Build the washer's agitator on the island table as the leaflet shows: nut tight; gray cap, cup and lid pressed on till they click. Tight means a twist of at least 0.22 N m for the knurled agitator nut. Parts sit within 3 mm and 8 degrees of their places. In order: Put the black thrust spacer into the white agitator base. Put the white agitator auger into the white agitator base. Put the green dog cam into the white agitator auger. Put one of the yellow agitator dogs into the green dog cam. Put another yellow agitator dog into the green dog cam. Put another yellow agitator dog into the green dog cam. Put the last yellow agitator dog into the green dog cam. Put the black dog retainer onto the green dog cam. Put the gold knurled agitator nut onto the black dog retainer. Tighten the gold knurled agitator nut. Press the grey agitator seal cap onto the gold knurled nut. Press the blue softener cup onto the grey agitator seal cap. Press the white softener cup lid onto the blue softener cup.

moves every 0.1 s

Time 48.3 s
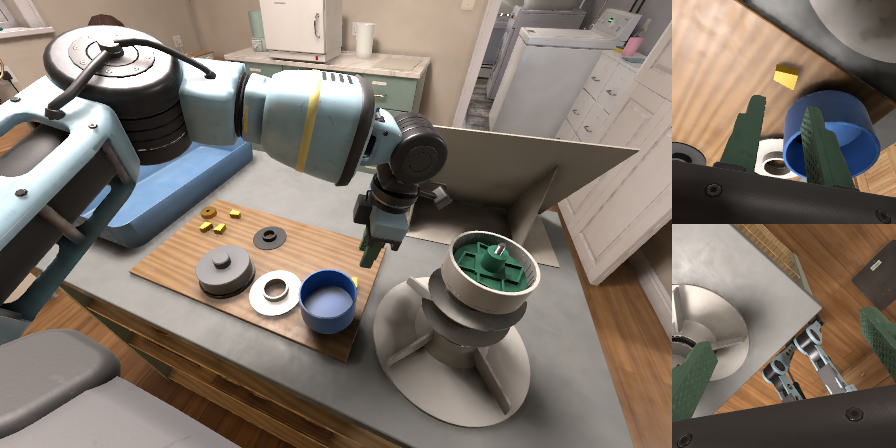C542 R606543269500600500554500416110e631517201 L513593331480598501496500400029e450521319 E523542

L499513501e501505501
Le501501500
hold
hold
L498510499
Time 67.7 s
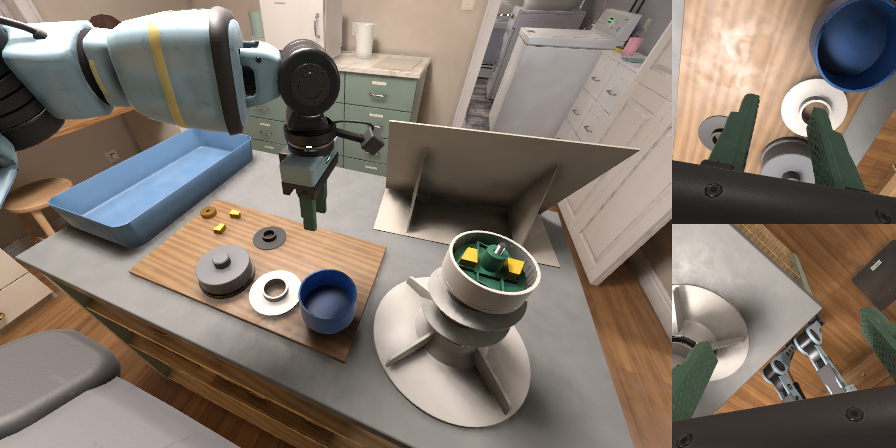C542 R606543268500600500554500416110e631517201 L488575339501600500471500404038e414517316 E523542

L445523529500497500500e461518492
L445523530e465518491
L446523531500498501500e467517489
L446523530500498500500e473516490
L446524530500498500500e475516489
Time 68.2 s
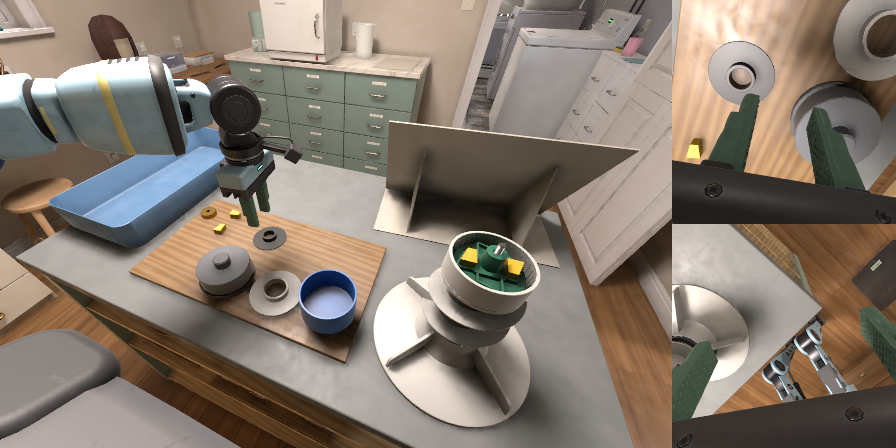C542 R606543268500600500554500416110e631517201 L458588355501600499475499403038e396527311 E523542

L445523530501498500500e479514490
L446523529501498501500
L451521527501498501500
L458521524500498501500
L473520515
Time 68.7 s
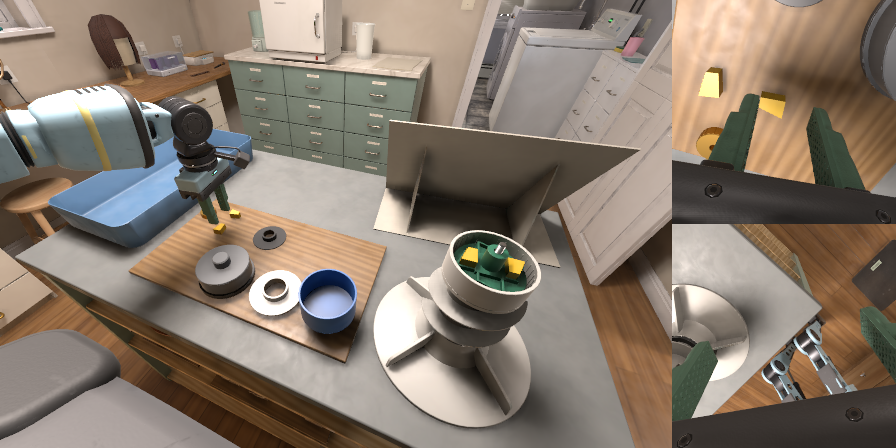C542 R606542268500600500554500416110e631517201 L431600370500600499478499402038e388534307 E523542

L488519507501499500500
L497511502
hold
hold
hold
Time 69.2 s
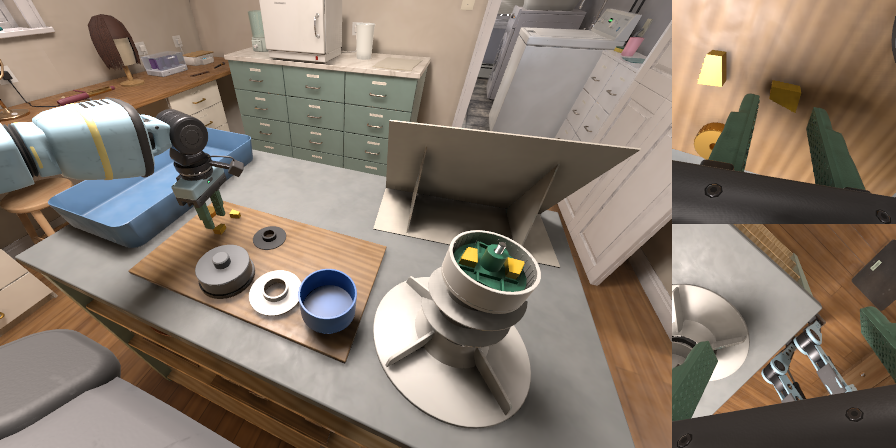C542 R606542268500600500554500416110e631517201 L427605372500600500479500402038e387536307 E523542

L500500500
L501504500
L503511500
L503515500e503502502
L502515500e504500503
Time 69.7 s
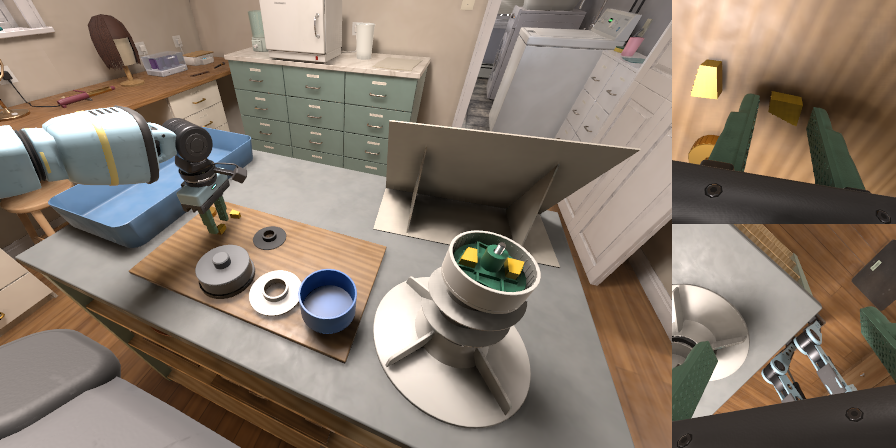C542 R606543269500600500554500416110e631517201 L428610372500600500479500402038e388537308 E523542

L500511500e502501501
L500505500
L500501500
hold
L500500500500500500480
